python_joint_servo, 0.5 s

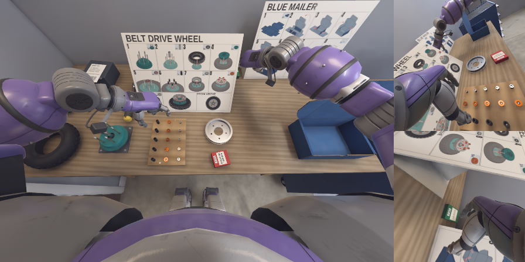R joints 62 48 -62 88 44 -42 -32, 595 -249 103, 52 -40 -75, 49 86 -13, 49, tips 15 3 125, 15 91 126, 6 43 74, -10 40 66. L joints 40 70 -49 135 68 -50 -5, 310 142 132, 2 -4 -100, -47 88 -5, 50, tips 15 -2 124, 15 -91 126, 7 -43 74, -10 -40 66. Torso joints 524. Base. Head 0 66. Camera 82 0 536, 41 0 -91, 0 -100 0
right.servo_j([1.084, 0.838, -1.090, 1.543, 0.765, -0.741, -0.559])
right.gripper.move(0.049)
right.move_thumb(0.015, 0.003, 0.125)
right.move_index(0.015, 0.091, 0.126)
right.move_middle(0.006, 0.043, 0.074)
right.move_ring(-0.010, 0.040, 0.066)
left.servo_j([0.695, 1.227, -0.855, 2.360, 1.189, -0.873, -0.089])
left.gripper.move(0.050)
left.move_thumb(0.015, -0.002, 0.124)
left.move_index(0.015, -0.091, 0.126)
left.move_middle(0.007, -0.043, 0.074)
left.move_ring(-0.010, -0.040, 0.066)
torso.move(0.524)
base.move(0.000, 0.000, 0.000)
head.move(-0.001, 1.149)

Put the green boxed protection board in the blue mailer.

right.servo_j([1.149, 0.729, -1.144, 1.386, 0.805, -0.702, -0.735])
right.gripper.move(0.050)
right.move_ring(-0.010, 0.041, 0.065)
left.servo_j([0.694, 1.228, -0.855, 2.357, 1.193, -0.871, -0.093])
left.gripper.move(0.049)
left.move_middle(0.007, -0.044, 0.073)
left.move_ring(-0.010, -0.041, 0.065)
